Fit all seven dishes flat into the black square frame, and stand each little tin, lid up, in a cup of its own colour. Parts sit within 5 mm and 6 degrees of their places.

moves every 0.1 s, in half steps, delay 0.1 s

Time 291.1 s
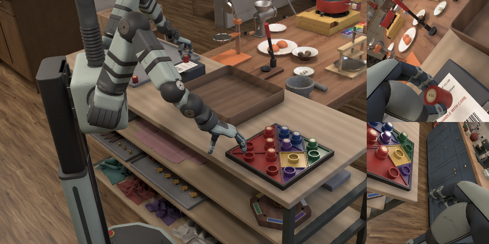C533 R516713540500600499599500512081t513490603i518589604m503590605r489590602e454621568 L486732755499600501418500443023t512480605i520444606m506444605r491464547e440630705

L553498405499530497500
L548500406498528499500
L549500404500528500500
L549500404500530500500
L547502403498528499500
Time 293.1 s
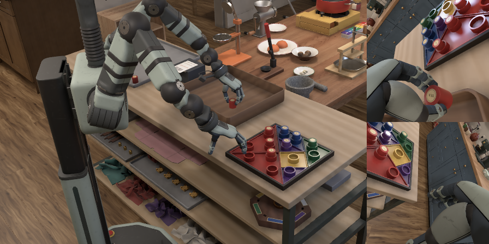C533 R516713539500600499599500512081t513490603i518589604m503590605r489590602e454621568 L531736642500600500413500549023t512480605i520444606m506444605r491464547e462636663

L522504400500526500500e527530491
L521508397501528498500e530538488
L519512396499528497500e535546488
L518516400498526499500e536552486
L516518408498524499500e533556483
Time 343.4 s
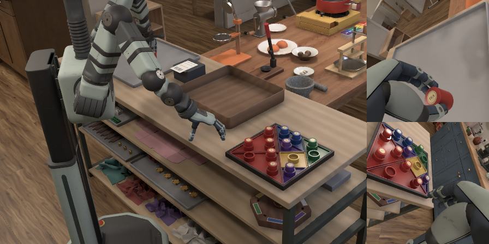C533 R501713559500600499599500512081t513490603i518589604m503590605r489590602e439621587 L447734783499600501485501401023t513481604i520445606m505445605r492464546e435631714

L582488447499538497500
L579490443501536498500
L574494440500536500500
L573498438498536499500
L568498438498536499500
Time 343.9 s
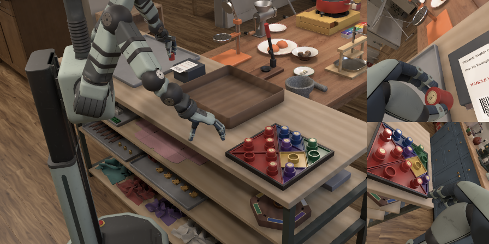C533 R501713559500600499599500512081t513490603i518589604m503590605r489590602e439621587 L471732766500600500449500414023t513481604i520445606m505445605r492464546e437629705

L565498436500536500500
L559498433501536498500
L558498428499536497500
L556498427498536499500
L552498425500536500500
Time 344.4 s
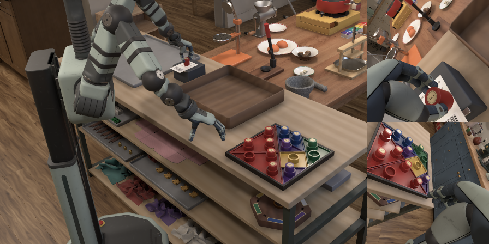C533 R501713559500600499599500512081t513490603i518589604m503590605r489590602e439621587 L488732747500600500423500436023t513481604i520445606m505445605r492464546e439630698

L549500424501536498500
L546502420501536498500
L541502420500536500500
L539502416498536499500
L536502413498536499500
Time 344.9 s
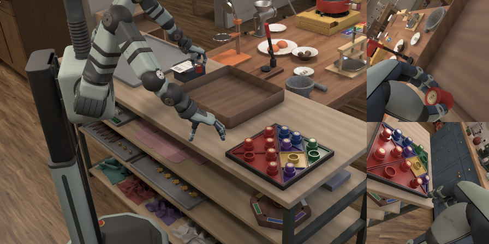C533 R501713559500600499599500512081t513490603i518589604m503590605r489590602e439621587 L501733725500600500406500466023t513481604i520445606m505445605r492464546e441631691

L532502411500536500500
L527504409500536500500e510510465
L526504406498536499500e510510470
L523502402498538499500e504504491
L520500401500538500500e504504493
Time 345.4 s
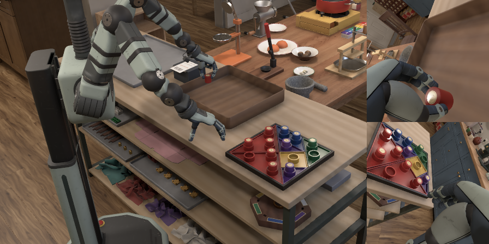C533 R501713559500600499599500512081t513490603i518589604m503590605r489590602e439621587 L509734699500600500400500501023t513481604i520445606m505445605r492464546e443632684

L515500401501536498500e504504493
L512502399498534499500e505506494
L509502395498536499500e508510497
L506502392500536500500e512512495
L504502393500536500500e513512495
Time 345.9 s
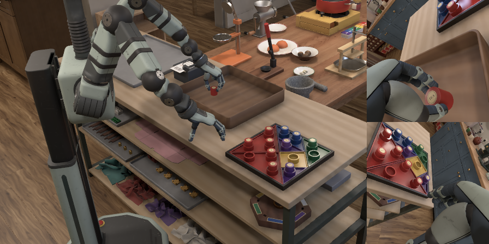C533 R501713559500600499599500512081t513490603i518589604m503590605r489590602e439621587 L512735673500600500405500531023t513481604i520445606m505445605r492464546e444633681

L500502391498536499500e516516494
L496502389498534499500e517520497
L495502393500534500500e520522496
L491508395500532500500e524528492
L490514397498530499500e529534490
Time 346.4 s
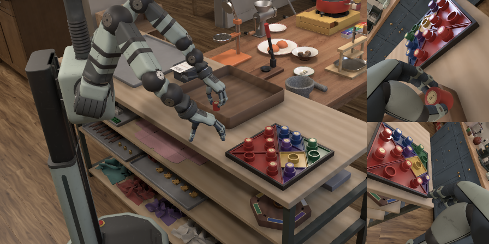C533 R501713559500600499599500512081t513490603i518589604m503590605r489590602e439621587 L512737640499600501422499563023t513481604i520445606m505445605r492464546e448638679

L489522408498526499500e529540487
L490524426499522497500e528540489
L491524446500516500500e523536489
L493518465500510500500e519528494
L494510484498506499500
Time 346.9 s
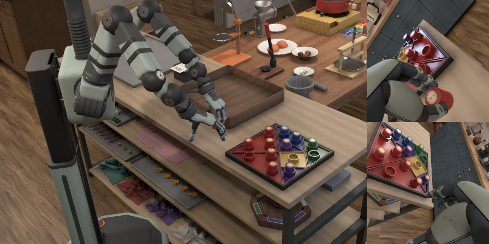C533 R501713559500600499599500512081t513490603i518589604m503590605r489590602e439621587 L510743622499600501434499576023t513481604i520445606m505445605r492464546e455647676

hold
hold
Lt500485496m500507497
hold
hold
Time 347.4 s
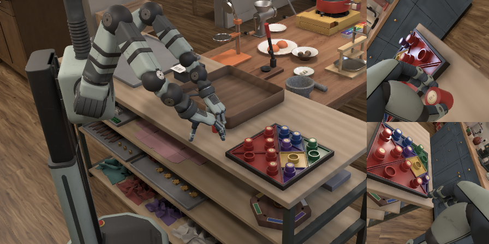C533 R501713559500600499599500512081t513490603i518589604m503590605r489590602e439621587 L510744621500600500436500577023t513481604i520445606m505445605r492464546e455648677

L498500504
L497500505
hold
L496498503
hold
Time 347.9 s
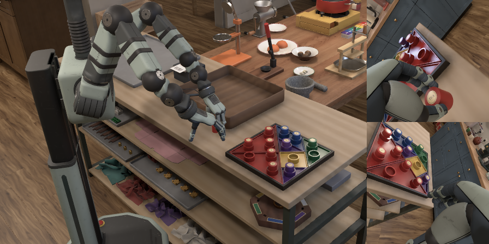C533 R501713559500600499599500512081t513490603i518589604m503590605r489590602e439621587 L510744621500600500436500577023t513481604i520445606m505445605r492464546e455648677

hold
B502497500
B507488500
B515475500
L504502493502500501500 B522464500
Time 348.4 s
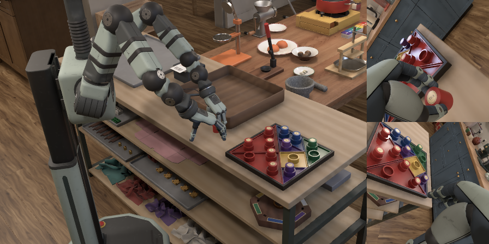C533 R504712556500600499599500512081t513490603i518589604m503590605r489590602e443621582 L513743618500600499436501577023t513481604i520445606m505445605r492464546e459648672

B527456500
B530452500
B530452500
B526456500
B522463500
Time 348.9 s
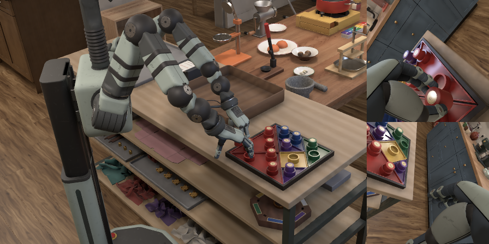C533 R524713530500600500599500512081t513490603i518589604m503590605r489590602e461621560 L532744593499600500436499577023t513481604i520445606m505445605r492464546e477648649

B515475500
B507488500
hold
hold
hold
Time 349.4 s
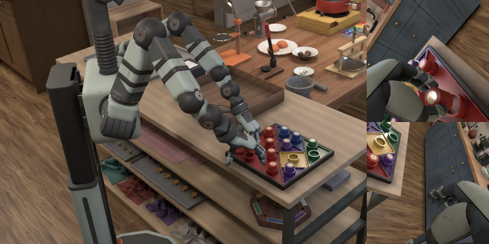C533 R527712526500600499599500512081t513490603i518589604m503590605r489590602e465620554 L536743588500600500436500577023t513481604i520445606m505445605r492464546e482647643

hold
hold
Lt502485496i498509497
hold
hold
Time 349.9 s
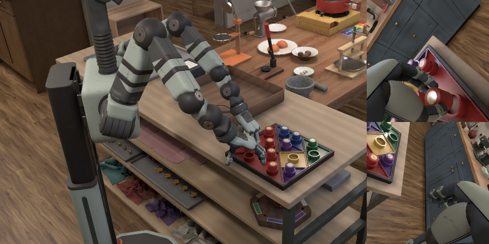C533 R528713524500600500599500512081t513490603i518589604m503590605r489590602e466621553 L537744587500600500436499577023t513481604i520446605m505445605r492464546e482648643

hold
hold
L500502500
L500508500t501486497i499508498m500506498
L499510502t500490498i499506499m500504499
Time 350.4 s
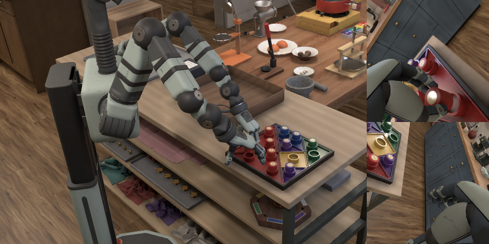C533 R528713525500600499599500512081t513490603i518589604m503590605r489590602e466621553 L537745587500600500436500577023t513481604i520446605m505445605r492464546e482649643

L501508503500500500500
L501508503
L499510502502500501500m500505498
L502510501
L502510501e509516504
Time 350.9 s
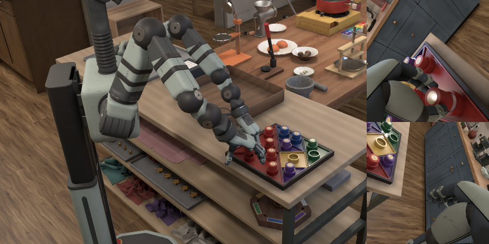C533 R528713525500600499599500512081t513490603i518589604m503590605r489590602e466621553 L538748587499600501436498577024t513481604i520445606m505445605r492464546e484651642

L499510502e511516510
L499508502e510514507
L499508502e509514504
L499510502e507514504
L497510501
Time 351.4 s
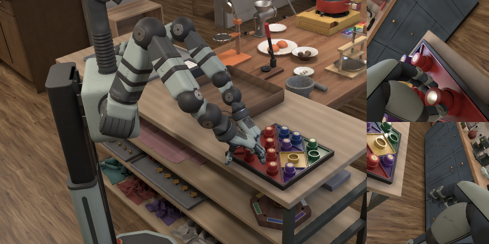C533 R528713525500600499599500512081t513490603i518589604m503590605r489590602e466621553 L538751587499600501436498577024t513481604i520445606m505445605r492464546e486654644

L496510503
L496510503
hold
Lt501488498
L497502501t501487497i499507498
Lt501485497i499508498m500506498
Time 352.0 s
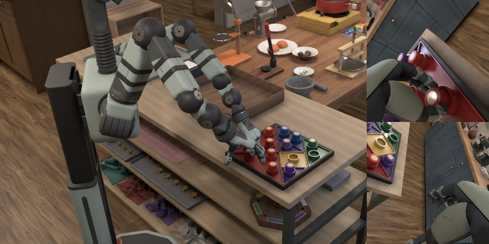C533 R528713525500600499599500512081t513490603i518589604m503590605r489590602e466621553 L538752587499600501436499577026t513483605i520445606m505444605r492464546e486655643

Lt501487497i499507498m500505498
Lt500494499i500503499m500502499
L496500503t500501500i500499500m500499500
hold
L497498501t500501500i500499500m500499500
L497496501t500501500i500499500m500499500
L497492501t500502500i499497500m500498500
L496484503t500506500i499493500m500494500r500501502
L498472504t500508500i500489500m500490500r500501504
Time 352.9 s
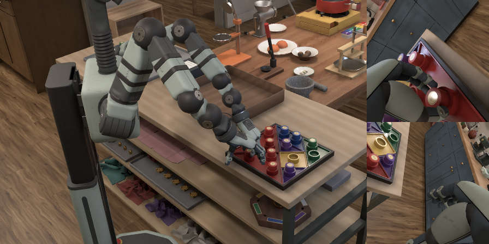C533 R528713525500600499599500512081t513490603i518589604m503590605r489590602e466621553 L538750587499600501436498577035t513487605i519439606m505440605r492465547e486654644

L501466525500494500500t500509500i501488499m500489500r500502506
L503468553500484500500t500505500r500502505
L505476580500476500500t500501500r500501505
L506484601500472500500i500499500r500500503
L505486612500468500500
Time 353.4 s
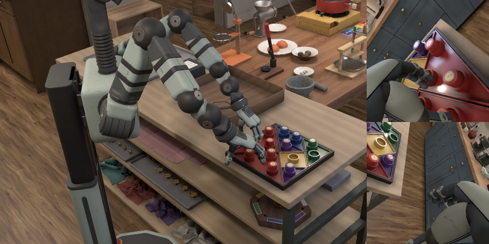C533 R528713525500600499599500512081t513490603i518589604m503590605r489590602e466621553 L540744606499600501422498563050t513492605i520429605m505430605r492467555e482646653

L503484613500466500500
L499484611500466500500
L496484607500468500500
L494486608500466500500
L491488609500464500500
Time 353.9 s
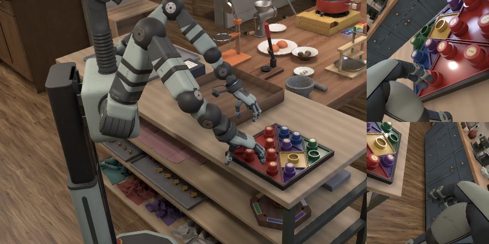C533 R528713525500600499599500512081t513490603i518589604m503590605r489590602e466621553 L540740636499600500406499535049t513492605i520430605m505430605r492466555e476640668

L487490607500464500500
L486494607500464500500
L483496603500464500500e477496547
L479496601502464501500e475496546
L476496599502464501500e474496539
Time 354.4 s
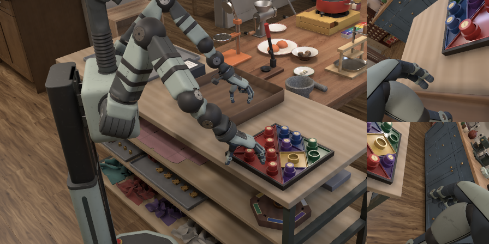C533 R528713525500600499599500512081t513490603i518589604m503590605r489590602e466621553 L536738665499600500400499501049t513492605i520430605m505430605r492466555e468637681

L474496594500466500500e473494532
L469496591500466500500e473494532
L466494592500464500500
L463496589500464500500
L462498586500464500500
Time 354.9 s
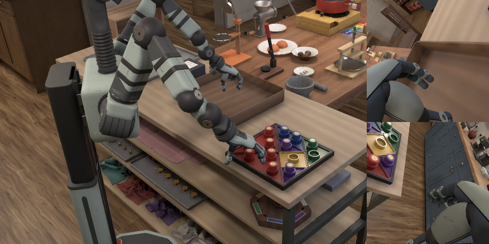C533 R528713525500600499599500512081t513490603i518589604m503590605r489590602e466620553 L527737690499600499405499468049t513492605i520430605m505430605r492466555e460635690

L459496584502464501500
L455494583502464501500
L452494579500464500500
L449496577500464500500
L445496576502464501500
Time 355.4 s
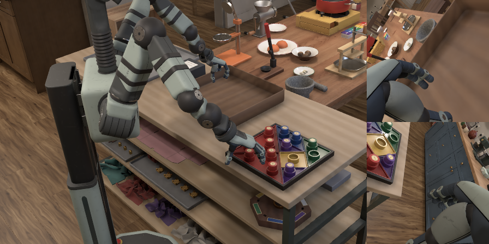C533 R528713525500600499599500512081t513490603i518589604m503590605r489590602e466620553 L515736713499600499422499437049t513492605i520430605m505430605r492466555e451634697

L442496572502464501500
L440496568500464500500
L438496568500464500500
L434496566500464500500
L431496564502464501500
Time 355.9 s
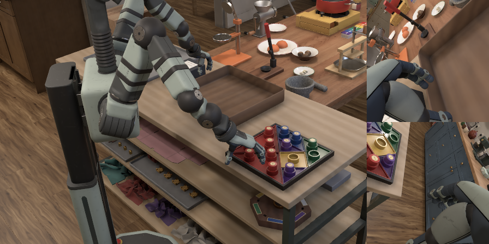C533 R528713525500600499599500512081t513490603i518589604m503590605r489590602e466621553 L500736730500600499445499417049t513492605i520430605m505430605r492466555e443633701

L428496561502464501500
L424496559500464500500e482494500
L419498556500464500500e501486480
L417498555501464503500e520484468
L415498550501466503500e530488470
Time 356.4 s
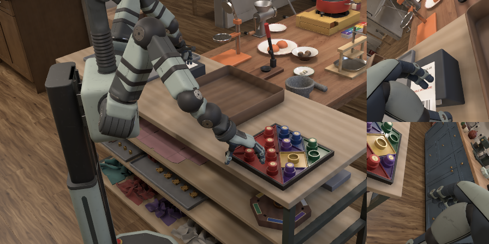C533 R528713525500600499599500512081t513490603i518589604m503590605r489590602e466621553 L477735748500600499479499402049t513492605i520430605m505430605r492466555e440630698

L414498549500466500500e532494476
L407500548500464500500e536500482
L406500547502464501500e535508488
L403502544502464501500e517512506
L400508540500464500500e495516524
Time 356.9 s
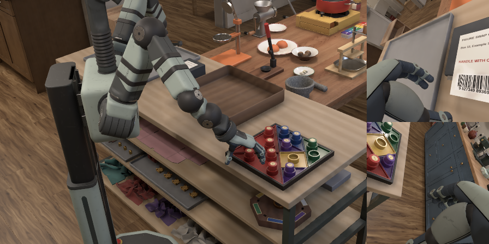C533 R528713525500600499599500512081t513490603i518589604m503590605r489590602e466621553 L455735760500600500509500400049t513492605i520430605m505430605r492466555e447630695

L399516537500464500500e499522529
L397520537500464500500e502528532
L395522533502466501500
L396522529502468501500
L394522526500468500500
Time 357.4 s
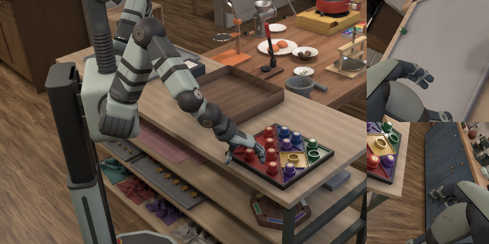C533 R528712525500600499599500512081t513490603i518589604m503590605r489590602e466621553 L424741771500600500544500410049t513492605i520430605m505430605r492466555e443637705

L395522524500468500500
L404520520501470503500e492536534
L419516516501474503500e498534528
L442514509500482500500e489526523
L460518505500488500500
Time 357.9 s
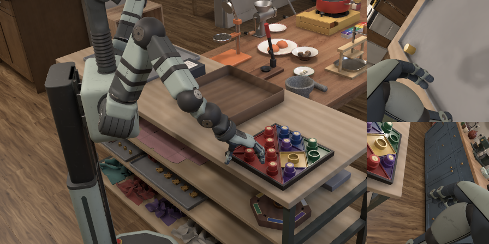C533 R528712525500600499599500512081t513490603i518589604m503590605r489590602e466621553 L404746775500600499563499422049t513492605i520430605m505430605r492466555e438645714

L477512502
L489504499
hold
hold
hold
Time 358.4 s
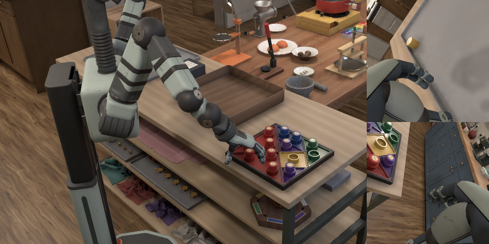C533 R528713525500600499599500512081t513490603i518589604m503590605r489590602e466621553 L401748776500600499564500423049t513492605i520430605m505430605r492466555e437647716

hold
L499498497
L498498495
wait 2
L499498497
B497505500
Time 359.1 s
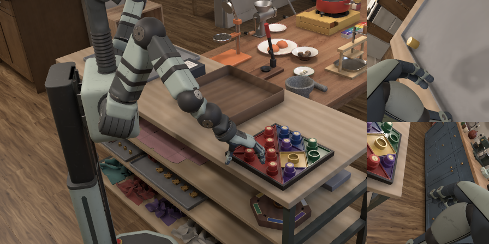C533 R528712525500600499599500512081t513490603i518589604m503590605r489590602e466621553 L401748776500600499564500423049t513492605i520430605m505430605r492466555e437647715

B491514500
B484526500
B478536500
B473544500
B469550501
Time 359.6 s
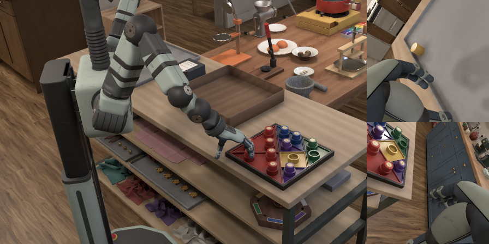C533 R514712542500600499599500512081t513490603i518589604m503590605r489590602e455620567 L387748792500600500564500423049t513492605i520430605m505430605r492466555e426647730

B468551501
B468550501
B471546500
B475540500
B480532500
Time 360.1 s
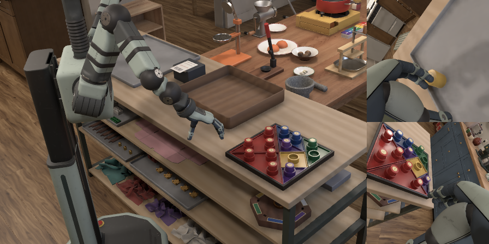C533 R496712565500600499599500512081t513490603i518589604m503590605r489590602e436621591 L368748815500600499564500424049t513492605i520430605m505430605r492466555e407647753

B487520500
B494509500
hold
hold
hold
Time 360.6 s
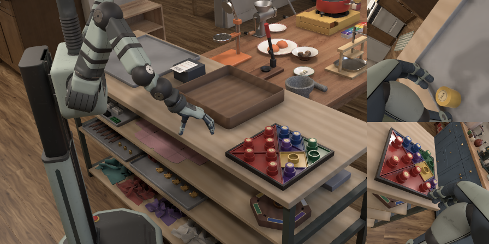C533 R494713567500600500599500512081t513490603i518589604m503590605r489590602e432621595 L366747817499600500564500424049t513492605i520430605m505430605r492466555e403646758

hold
hold
hold
hold
hold
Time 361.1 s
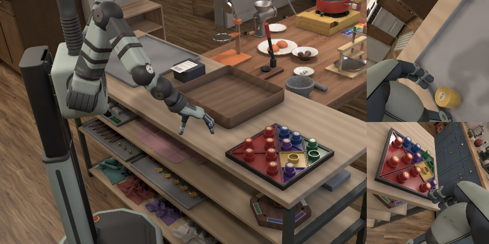C533 R493712568500600499599500513081t513490603i518589604m503590605r489590602e432621596 L366748818500600499565500424049t513492605i520430605m505430605r492466555e402647758

hold
L496502503t500499500i500502500m500501500
L496506507t500495500i500505500m500505500
L497514505i500505500
L498518499i500505500m500505500
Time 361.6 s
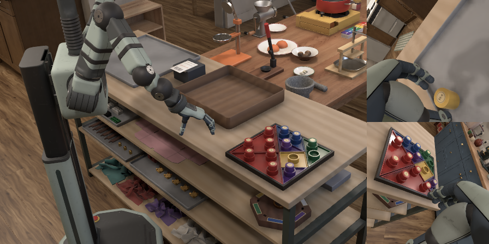C533 R493712568500600499599500512081t513490603i518589604m503590605r489590602e432621596 L366750819500600499564500424042t513488605i520434605m505434605r492466555e402649759

L499518497t500496500i500505500m500505500
L499516497t500496500i500505500m500505500
L497512496t500496500i500505500m500505500
L497506496t500496500i500505500m500505500
L498502499t500495500i500505500m500505500
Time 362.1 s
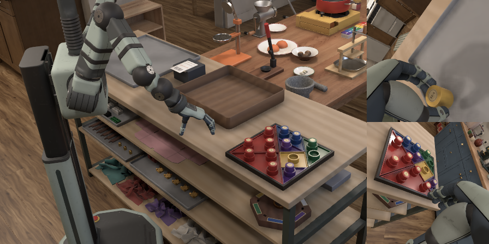C533 R493712568500600499599500512081t513490603i518589604m503590605r489590602e432621596 L365754819500600499564500424028t513483605i520442605m505442605r492466555e402651761

L498502499t500495500i500505500m500505500
L499500497t500499500i500505500m500505500
L499496497t500496499i500501500m500501500
L499490497t501490498i499503499m500503499r500500499
L498484499t501484496i499505498m500504497r500500497
